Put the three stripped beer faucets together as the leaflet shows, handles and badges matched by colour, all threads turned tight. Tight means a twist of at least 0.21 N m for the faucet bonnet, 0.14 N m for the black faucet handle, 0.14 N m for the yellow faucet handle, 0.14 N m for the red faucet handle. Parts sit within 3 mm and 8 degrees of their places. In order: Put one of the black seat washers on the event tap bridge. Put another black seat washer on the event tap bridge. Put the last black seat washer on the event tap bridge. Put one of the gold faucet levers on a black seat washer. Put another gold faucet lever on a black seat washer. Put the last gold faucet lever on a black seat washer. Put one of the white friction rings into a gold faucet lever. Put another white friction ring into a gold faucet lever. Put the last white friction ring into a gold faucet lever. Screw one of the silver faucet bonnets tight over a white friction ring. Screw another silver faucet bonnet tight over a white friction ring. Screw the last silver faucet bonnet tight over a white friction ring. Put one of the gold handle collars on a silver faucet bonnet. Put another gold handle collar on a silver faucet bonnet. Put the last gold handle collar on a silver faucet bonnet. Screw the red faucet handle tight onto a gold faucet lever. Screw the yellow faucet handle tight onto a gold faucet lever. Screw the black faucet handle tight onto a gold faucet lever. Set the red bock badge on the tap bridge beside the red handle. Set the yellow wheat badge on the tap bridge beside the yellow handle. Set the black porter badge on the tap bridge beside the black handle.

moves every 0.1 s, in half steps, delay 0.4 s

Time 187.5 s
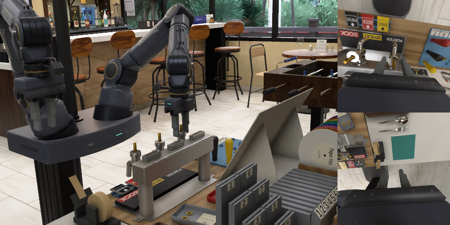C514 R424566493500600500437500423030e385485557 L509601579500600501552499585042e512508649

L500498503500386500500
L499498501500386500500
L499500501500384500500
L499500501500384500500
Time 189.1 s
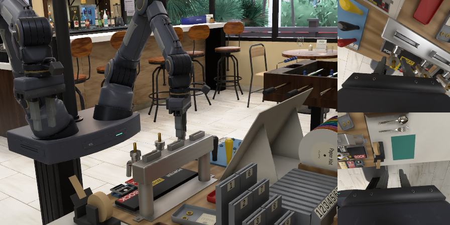C514 R424566493500600500437500423030e385485557 L509601578500600500481500402042e486494635

L500498503500384500500
L500498503500384500500
L500498503500384500500
L499500504501394499460
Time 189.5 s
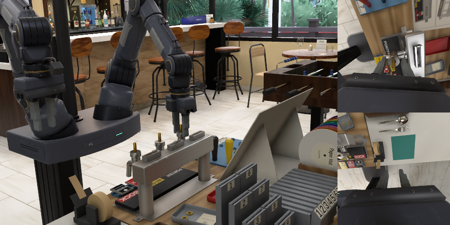C514 R424566493500600500437500423030e385485557 L509601578500600500563500422042e479493631

L500500503501432499460
L499500501500478500460
L500498503
hold
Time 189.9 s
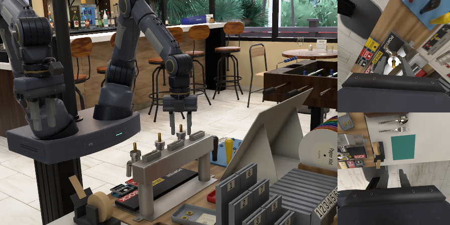C514 R424566493500600500437500423030e385485557 L509601578499600500600501498042e471493626

hold
L500500503499500499468
hold
L500500503500500500500
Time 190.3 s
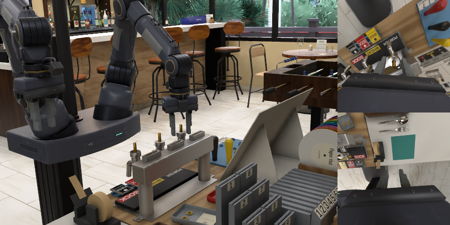C514 R424566493500600500437500423030e385485557 L509601578500600501596500528042e468493623

hold
hold
L499500501500548500500
L500500503500598500500
